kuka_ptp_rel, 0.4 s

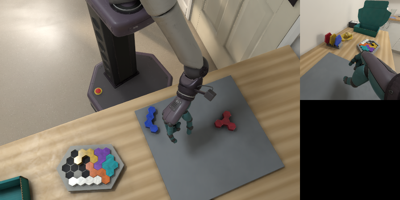R joints 22 44 25 111 79 -54 6, 568 -133 113, 54 -6 -84, -9 -100 1, 25, tips 15 19 124, 15 74 126, 7 43 74, -10 40 66, -22 39 59. Torso joints 730. Base. Camera 740 -391 1049, -33 24 -91, 59 81 0

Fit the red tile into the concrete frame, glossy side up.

PTP_REL {A1 -2.56, A2 0.67, A3 1.08, A4 2.11, A5 -11.79, A6 4.85, A7 0.36}
GRIP(25.6)
